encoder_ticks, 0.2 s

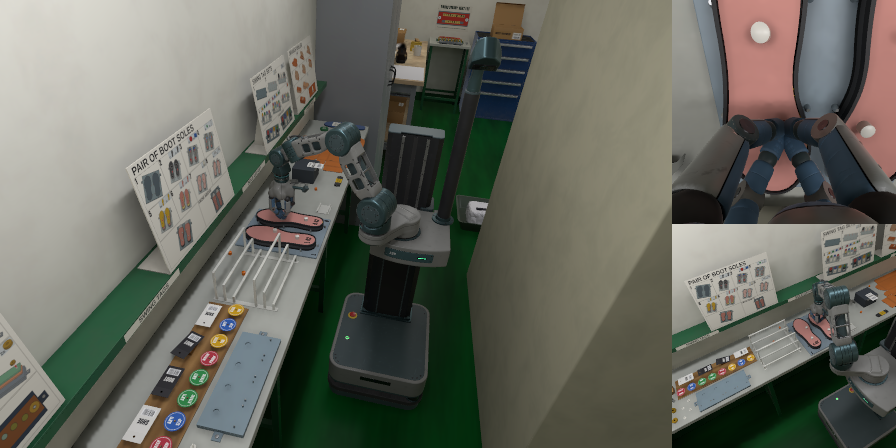R joints 35 72 27 98 1 55 -63, 70 -485 909, -1 -1 -100, 71 -70 0, 1, tips 0 -10 159, 11 0 159, 0 10 159, -10 0 160. Torso joints 575. Base. Camera 1446 -18 1855, -81 -14 -56, -21 98 5
2447,2872,2356,3158,2058,2673,1326,1,0,-10,159,11,0,159,0,10,159,-10,0,160,575,0,0,2048

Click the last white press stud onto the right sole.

2448,2870,2355,3157,2057,2678,1327,0,0,-1,155,0,0,153,0,-2,153,4,0,153,575,0,0,2048
